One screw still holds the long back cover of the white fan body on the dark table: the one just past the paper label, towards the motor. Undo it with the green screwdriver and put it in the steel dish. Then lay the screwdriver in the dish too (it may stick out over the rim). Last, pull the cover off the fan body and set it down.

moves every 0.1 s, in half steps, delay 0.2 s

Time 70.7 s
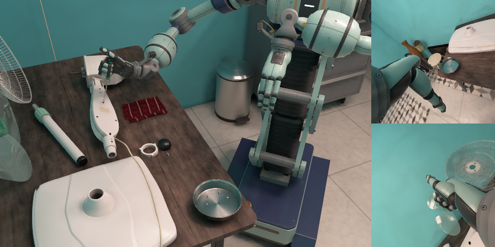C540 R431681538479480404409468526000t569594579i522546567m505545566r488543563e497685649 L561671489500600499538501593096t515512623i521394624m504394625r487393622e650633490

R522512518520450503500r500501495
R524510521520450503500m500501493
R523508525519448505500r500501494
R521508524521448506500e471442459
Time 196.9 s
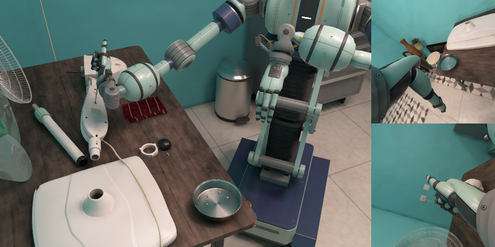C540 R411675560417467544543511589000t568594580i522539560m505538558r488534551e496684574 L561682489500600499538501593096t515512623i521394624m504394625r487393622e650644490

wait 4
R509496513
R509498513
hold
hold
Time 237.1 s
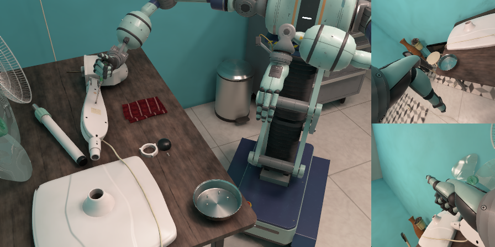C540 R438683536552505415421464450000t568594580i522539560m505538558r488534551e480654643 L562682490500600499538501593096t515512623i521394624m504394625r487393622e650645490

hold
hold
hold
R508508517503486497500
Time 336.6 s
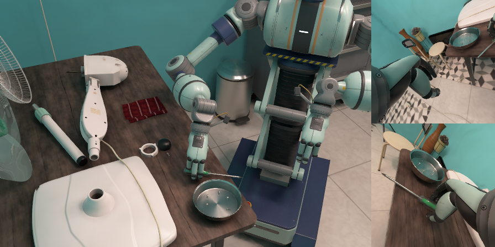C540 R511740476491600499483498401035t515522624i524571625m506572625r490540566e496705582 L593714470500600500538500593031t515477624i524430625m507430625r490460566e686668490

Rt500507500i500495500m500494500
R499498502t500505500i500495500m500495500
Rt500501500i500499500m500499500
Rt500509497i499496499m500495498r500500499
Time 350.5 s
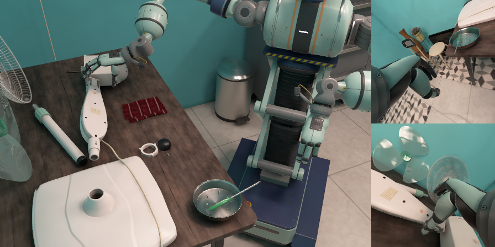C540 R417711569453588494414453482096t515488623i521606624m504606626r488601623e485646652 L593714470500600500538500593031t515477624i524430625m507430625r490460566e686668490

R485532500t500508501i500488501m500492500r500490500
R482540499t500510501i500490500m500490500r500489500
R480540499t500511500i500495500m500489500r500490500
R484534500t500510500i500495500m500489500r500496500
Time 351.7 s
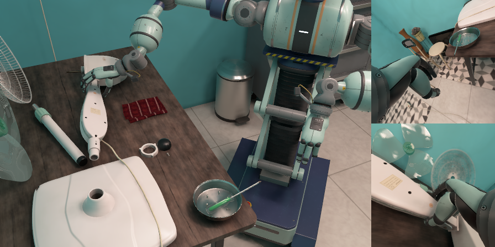C540 R410724567453588494414453482063t515509624i521586625m504587625r488589622e481656647 L593714470500600500538500593031t515477624i524430625m507430625r490460566e686668490

R505498503t500504500i500495500m500497500r500497500
R507496504i500495500m500495500r500495500
Ri500495500m500495500
R503498505t500504500i500495500m500495500r500495500
Rt500504500i501500500m500495500r500495500
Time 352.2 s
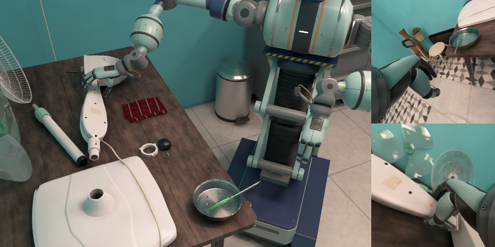C540 R410724567453588494414453482059t515510624i521584625m504584625r488585622e481656647 L593714470500600500538500593031t515477624i524430625m507430625r490460566e686668490

Rt500504500m500495500r500495500
Rt500499500m499500500r500495500
Rt501521497i499486499m500494499
Rt504543487i499473495m500487497
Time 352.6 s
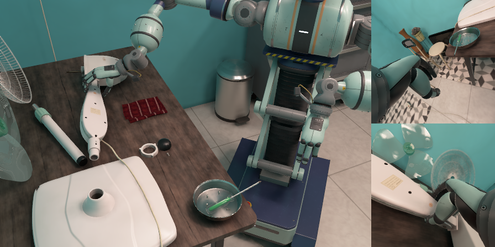C540 R410724567453588494414453482054t515513625i521584625m504580625r488579622e482656648 L593714470500600500538500593031t515477624i524430625m507430625r490460566e686668490

Rt507557474i499464491m501481495r500498500
Rr500490498
R501498502t507556473i499462489m501478494
R501496502t507555472r500489498
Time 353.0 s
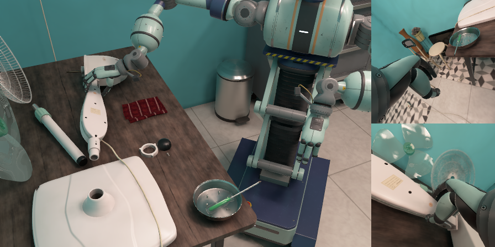C540 R411724568453588494414453482049t515517624i521582625m504580625r488578622e482656648 L593714470500600500538500593031t515477624i524430625m507430625r490460566e686668490

R503494503
R503492503t507556472m500478493
R505490503 L501498502
R505492503500500500500t508552472i500463488m500477493r501493499
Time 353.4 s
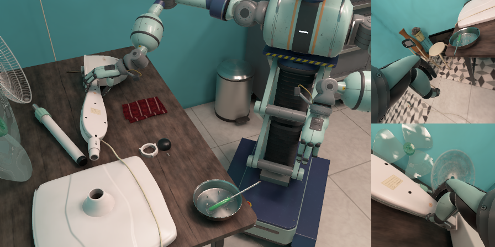C540 R411724568453588494414453482048t515518624i520581625m504579626r487574621e482655648 L592714469500600500538500593031t515477624i524430625m507430625r490460566e686668490

R509502504t502511494i500479492m500491498r500495499
R503498503t502509497i500474490m500492500r500496500
Rt496471517i501505503m500509507r499502502
Rt497475515i501502502m500506506r500500502
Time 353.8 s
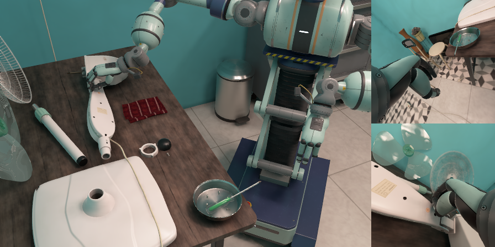C540 R412721568453588494414453482000t519561608i520563623m504555619r488564620e482654648 L593714469500600500538500593031t515477624i524430625m507430625r490460566e686668490

Rt497480512i502499501m500503504r500498501
R501504504t499495504i501497501m500499502r500495500
Ri500496500m500496500r500495500
R501502504t499498502i500495500m500495500r500495500
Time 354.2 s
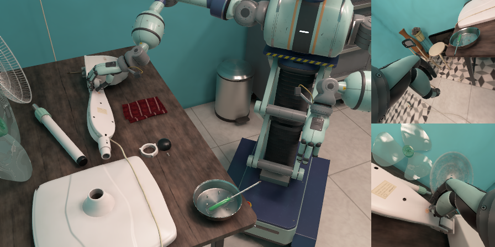C540 R412720568453588494414453482003t516543622i521564625m504559625r488563621e482653649 L593714469500600500538500593031t515477624i524430625m507430625r490460566e686668490

R499502504500500500500t499499502i500494500m500495500r500495500
Ri500497500m500495500r500495500
Rt500503498i500496498m500499499r500494500
R499504504
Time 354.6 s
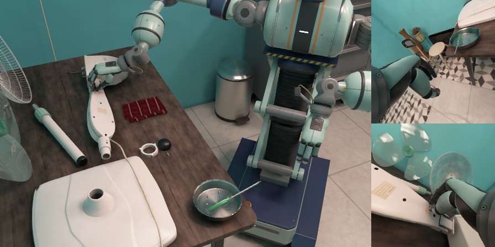C540 R412720567453588493414453482000t516544624i521559626m504553625r488557622e482653649 L593714469500600500538500593031t515477624i524430625m507430625r490460566e686668490

Rt500506498i500495499m500498499r500496500
Rt500507498i500495499m500497499r500498500
Rr500499500
R501500504t500495501i500505501m500507502r499509502
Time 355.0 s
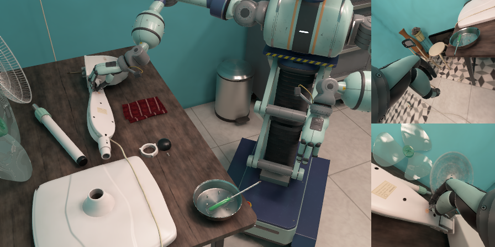C540 R412720568453588493414453482000t516545623i521556625m504552625r487551622e482653649 L593714469500600500538500593031t515477624i524430625m507430625r490460566e686668490

R503496503t499475503i500521502m500522502r499522502
R505492503t499461502i501531501m500533501r500532500
R505490503t500461500i500527500m500525500
R505492503t500476498i499515498m500518498r501514499
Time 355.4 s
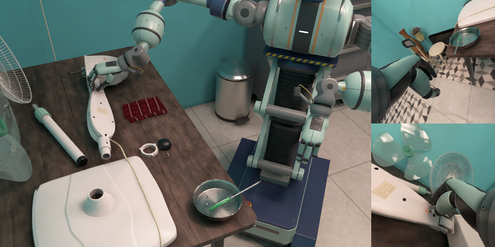C540 R413719568453588494414453482017t515534625i521568627m504565627r486565624e482652649 L593714469500600500538500593031t515477624i524430625m507430625r490460566e686668490

R505496503t500491499m500508499r501510499
R505498503500498500500r500506499
R505500503500496500500t500501500i500501500
R507500504
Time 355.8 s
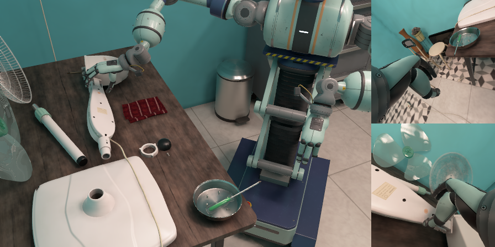C540 R414719568453588494414453482070t515503624i521588625m504588625r488587622e483651649 L593714469500600500538500593031t515477624i524430625m507430625r490460566e686668490

R509502504500498500500
R509502504500496500500
R507500504
R507500504500496500500
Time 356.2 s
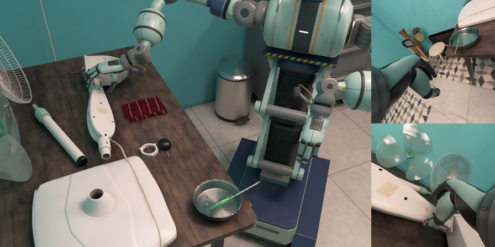C540 R415719568454588493414453480070t515505624i521589625m504589625r487589621e483650650 L593714469500600500538500593031t515477624i524430625m507430625r490460566e686668490

R509500504
R507500504
R507500504499498502500
hold
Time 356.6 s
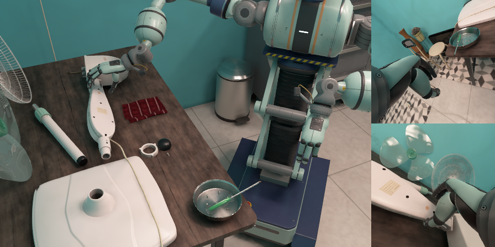C540 R416719568454588492414453478070t515505624i521589625m504589625r487589621e484649650 L593714469500600500538500593031t515477624i524430625m507430625r490460566e686668490

R505500503500498500500
R503502503
R499504504
R497504503
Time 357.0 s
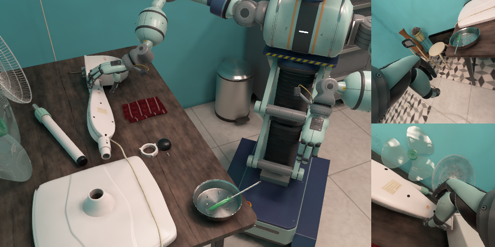C540 R417720568454588491415453477070t515505624i521589625m504589625r487589621e484648651 L593714469500600500538500593031t515477624i524430625m507430625r490460566e686668490

R498506501
R498508501
R495508503
R495510503
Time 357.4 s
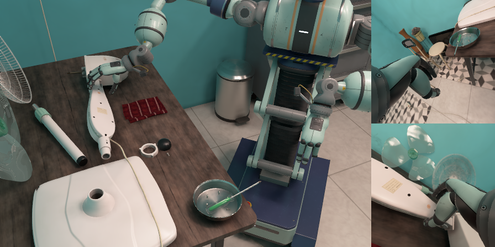C540 R417721568454588491415453477070t515505624i521589625m504589625r487589621e483649650 L593714469500600500538500593031t515477624i524430625m507430625r490460566e686668490

R495510503
R496510501
R496508501
R498506501
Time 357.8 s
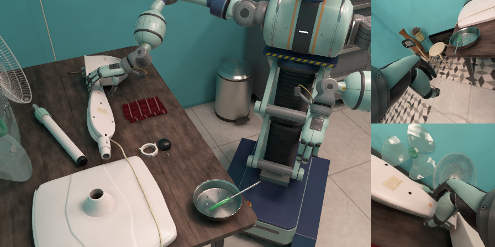C540 R415723568454588491415453477070t515505624i521589625m504589625r487589621e483651650 L593714469500600500538500593031t515477624i524430625m507430625r490460566e686668490

hold
R501500504
hold
hold
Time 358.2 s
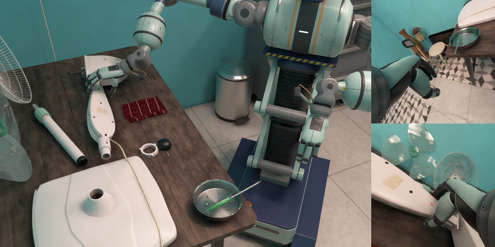C540 R415725568454588491415453477070t515505624i521589625m504589625r487589621e482653649 L593714469500600500538500593031t515477624i524430625m507430625r490460566e686668490

hold
Rt500504500i500496500m500497500r500496500
Rt500507500i500492500m500493500r500493500
Rt500510500i500490500m500490500r500490500
Rt500511500i501500500m500489500r500489500
R501500502t500505500i500497500m500500499r500497500
Rt502522496i500486498m500496498
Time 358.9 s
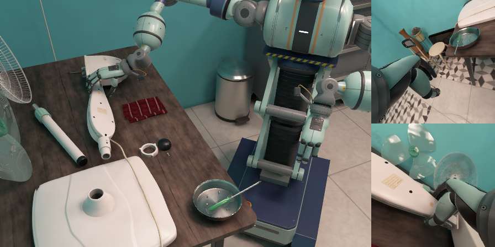C540 R415725568454588491415453477058t515511624i521585625m504583626r487583621e482652649 L593714469500600500538500593031t515477624i524430625m507430625r490460566e686668490

Rt504543486i499472495m500489497r500499500
Rt506554477i499465492m500483496r501491499
Rt506552478r501490499
Rt507555473i499460488m501478494r501490498
Rt507553475i499461489m501479495
Rt506548480i500466492m501481496r500492499
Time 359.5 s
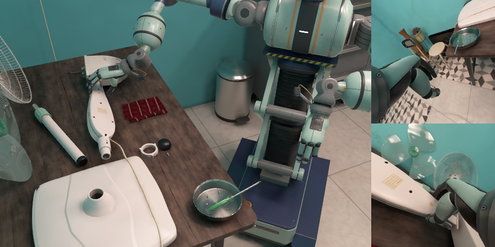C540 R415725568454588491415453477050t514517624i521583625m503581625r488578622e482652649 L593714469500600500538500593031t515477624i524430625m507430625r490460566e686668490

Rt505542485i501470494m501484497r500493499
Rt504534490i501475496m501487498r500494499
Rt503526493i500480497m500490498r500496499
R504500501t502519496i500484498m500492498r500497500
R504498501t502516498i500486499
R506496502t503522496i499483498m501491498
R506494502t504534491i499477496m501488497r501495499
R505494503t505545485i499472494m500486497r501494499
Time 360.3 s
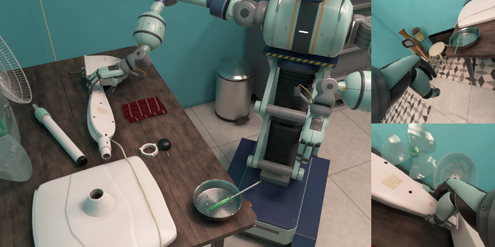C540 R414725568454588491415453477051t514515624i521582625m504580625r487578622e482652649 L592714469500600500538500593031t515477624i524430625m507430625r490460566e686668490

Rt506549481i499469493m500484496r500493499
Rt507550480i499469492r500493499
Rt507548481
Rt506544485i500472494m501486497
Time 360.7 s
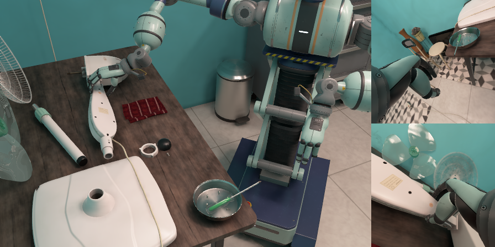C540 R415724568454588491415453476050t514516624i520581625m504579625r487577622e483652649 L592714469500600500538500593031t515477624i524430625m507430625r490460566e686668490

R501494502t505536489i500477495m501488497r500495499
R501492502t505531492i500480497m500490498r500496499
R503490503t504525495i500484498m500492499
R503488503t504522496i500486498m500494499r500497500
R503486503t503520497i500488499r500498500
Rt503520497m500495499 L503498503
Rt504527494i499486498m500494498r500498500
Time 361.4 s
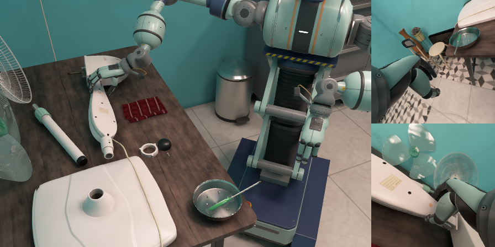C540 R415724568454589491415454476051t515514625i521580625m504579626r487576621e483651649 L592714469500600500538500593031t515477624i524430625m507430625r490460566e686668490

Rt505539489i499480496m500491497r500496499
Rt506544486i499477495m500490497r500495499
Rt506546484i499475494m500489497
Rt506544485i499476494
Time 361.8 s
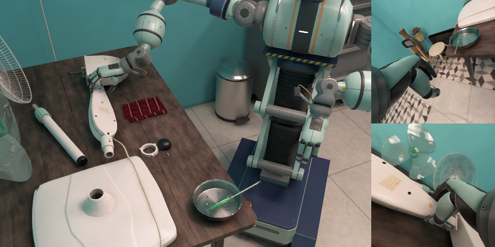C540 R415723568454588491415453477051t515513625i521580626m504578625r487575622e483651650 L592714469500600500538500593031t515477624i524430625m507430625r490460566e686668490

Rt506541487i499477495m500490498
Rt505536490i500480496m501492498r501496499
R504492501499502502500t504529493i500484497m501494498r501497500
R504492501501508502500t504523496i500488498m500496499r500498500
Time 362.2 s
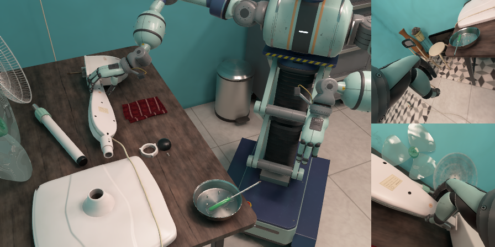C540 R415723568454588491415453476050t515514625i520580626m503578625r487575621e483651650 L592714469500600500538500593031t515477624i524430625m507430625r490460566e686668490

R506490500503512503500t503520497i500490499r500499500
R506490500505514503500t504518497i500491499m500498500
R506494502508512502500t501515498i500489499m500494500r500498500
R505502503506508500500t498491502i500503501m500500501r500501500
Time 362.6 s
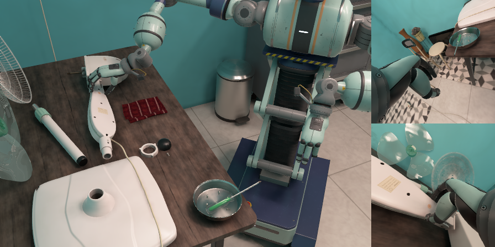C540 R415722568452588496414452481037t516523624i521574625m504575625r487574621e482653649 L593714469500600500538500593031t515477624i524430625m507430625r490460566e686668490

Rr500502500
Ri500506501m500502500
R503500505i500505500
Ri500502500
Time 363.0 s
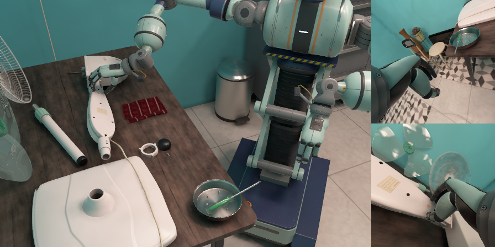C540 R416721568452588501414452483037t515522624i521573625m504574626r487575621e481656647 L593714469500600500538500593031t515477624i524430625m507430625r490460566e686668490

Rt500500499i500499500m500499500r500499500
R505494503t500497500i500501500m500502500r500502500
R509484504t500493500i500505500m500506500r500506500
R508482508494496498500t500490500i500509500m500510500r500510500
R503488513484488498500t500491500i500509500m500509500r500509500
